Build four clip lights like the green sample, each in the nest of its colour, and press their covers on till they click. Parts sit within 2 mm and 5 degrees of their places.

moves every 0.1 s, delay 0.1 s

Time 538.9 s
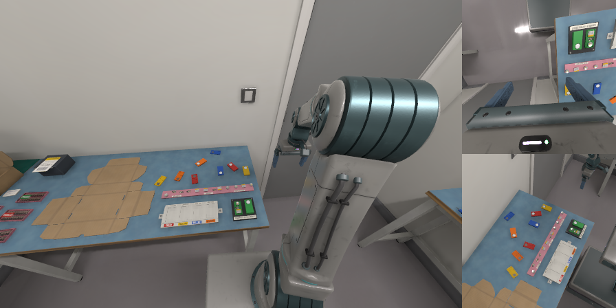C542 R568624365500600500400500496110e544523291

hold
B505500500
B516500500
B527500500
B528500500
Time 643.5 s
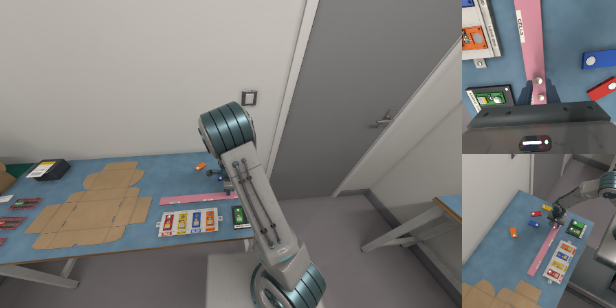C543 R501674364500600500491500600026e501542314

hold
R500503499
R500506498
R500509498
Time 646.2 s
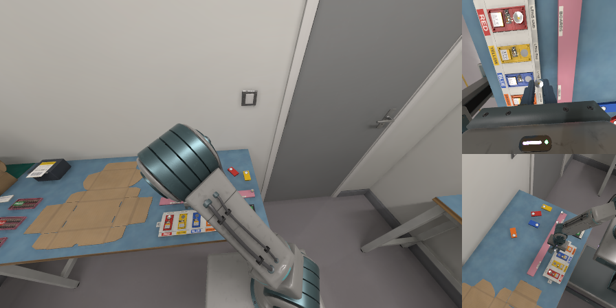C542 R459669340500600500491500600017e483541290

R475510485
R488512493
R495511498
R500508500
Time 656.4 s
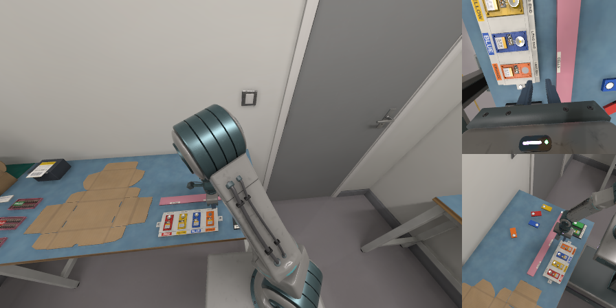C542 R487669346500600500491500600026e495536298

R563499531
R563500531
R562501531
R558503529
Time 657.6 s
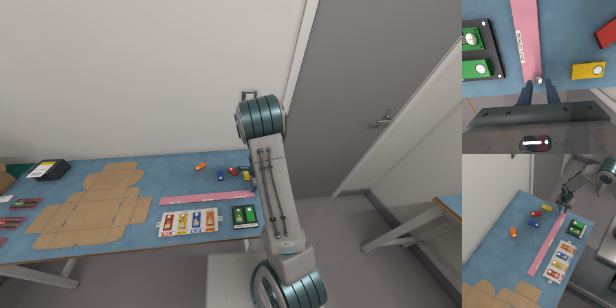C543 R535674369500600500491500600026e519542323

hold
hold
hold
R500503499500501500500
R499507499500502500500
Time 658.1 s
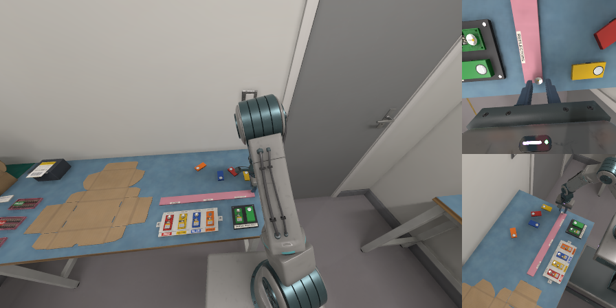C542 R534674369500600500491500600026e519542323

R499509499
R500508500
R501505499
hold
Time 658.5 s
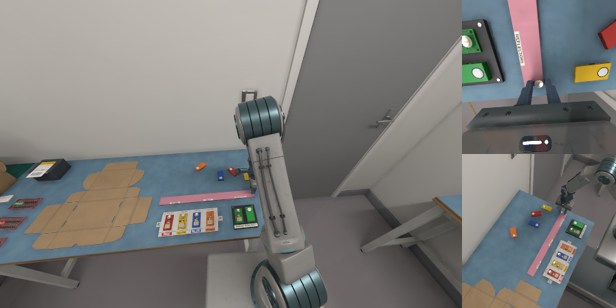C542 R534678368500600500492500600026e519543324

R500500500
R500500500500500500489
hold
R500500500
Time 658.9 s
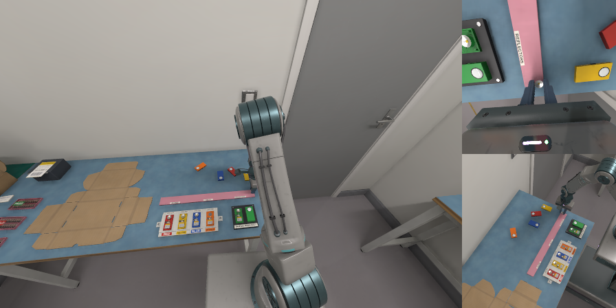C542 R534678368500600500493500600017e519544325

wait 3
R500494500
R498487499
R490483493
R478484486
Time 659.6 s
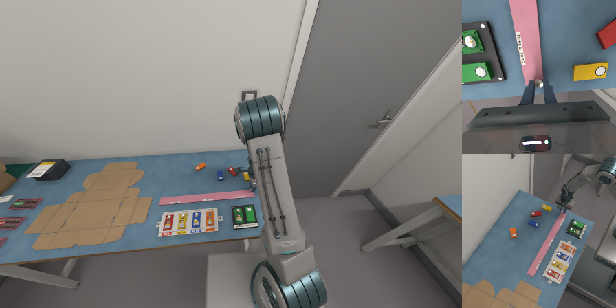C543 R534674368500600500493500600017e519542323

R464487478
R453490472
R446494467500499500500
R443496465
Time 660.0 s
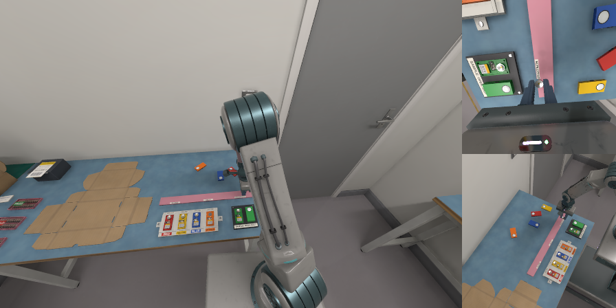C542 R518670359500600500492500600017e512537313

R442498464500499500500
R442500464500499500500
R445502466
R450504470499499500500
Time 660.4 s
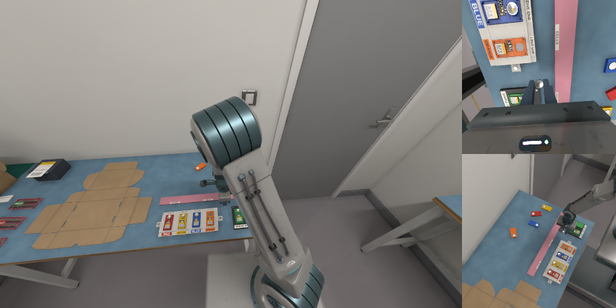C542 R494669345500600501491500600017e501534301

R462508477
R474510484
R488512492
R496511497
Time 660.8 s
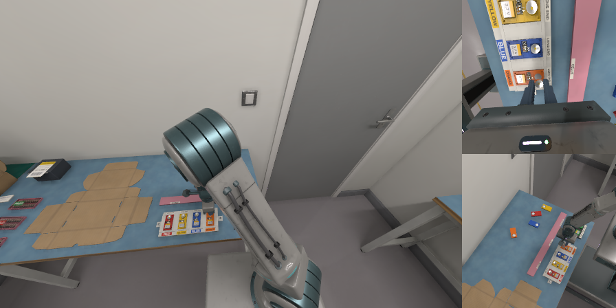C542 R480672336501600500490500600017e493536294

R500507501
hold
R500500500
hold
hold
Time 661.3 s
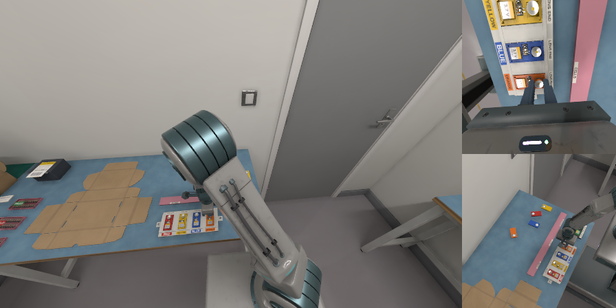C542 R479675336500600500490500600017e491538296

R501502500
R501504500
R500505500
R500504500
hold
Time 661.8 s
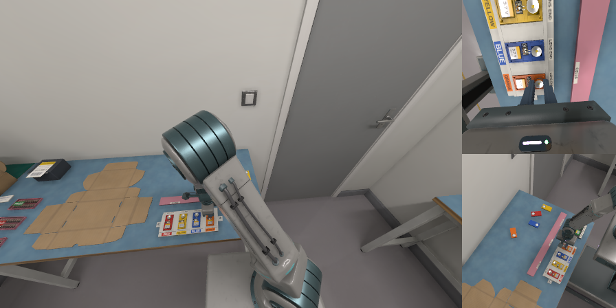C543 R479676336500600500490500600017e491539297

hold
hold
R500500500500500500509
hold
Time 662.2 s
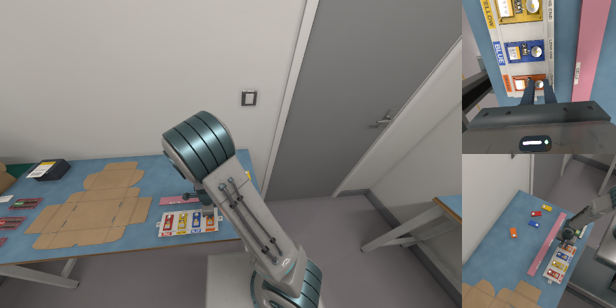C542 R479677336500600500490500600017e490539298

hold
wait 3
R500494500
R501487502500498500522
R505484511501490501500
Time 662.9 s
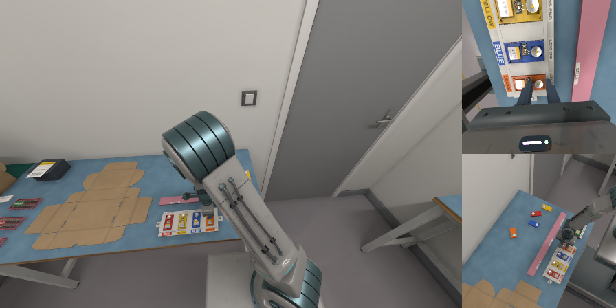C543 R479676336500600500490500600026e491539297

R510486523500480501500
R515490538500467500500
R519492550500456500500
R523494557501449500500
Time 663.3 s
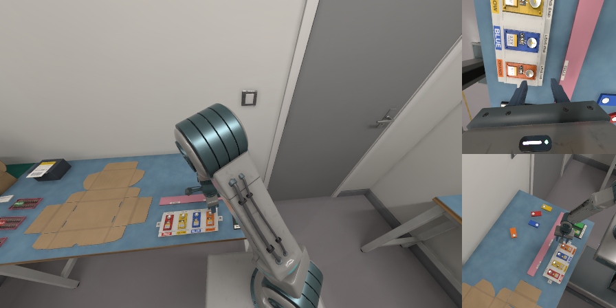C542 R484670347500600500457500590048e499537304

R526496560501447500500
R526498561501446500500
R525500561500445500500
R525502561500445500500e526521539
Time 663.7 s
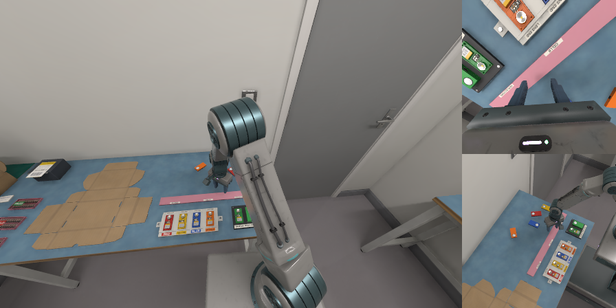C542 R493669368500600500411500545048e508540316

R524503561501446500500
R523505557501448500500
R522507552501453500500
R517510540501464500500
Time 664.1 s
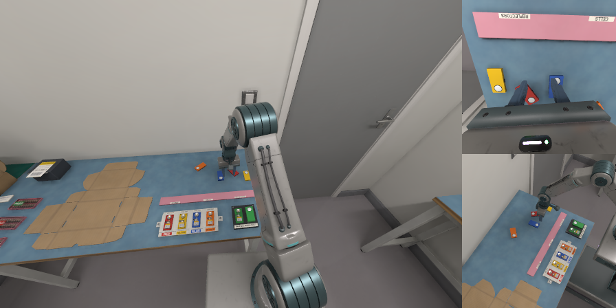C542 R503670393500600500404500471048e519550331

R510512527501475500500
R504512513500487500500
R502511505
R500507500
